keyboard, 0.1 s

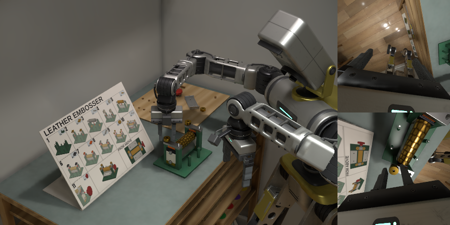R -12 911 1351, 0 100 0, 100 0 0, 34. L 185 781 992, 0 100 0, -32 0 95, 110. Base. Camera 1045, 0 51 86, 100 1 0

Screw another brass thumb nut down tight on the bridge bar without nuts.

R> q12
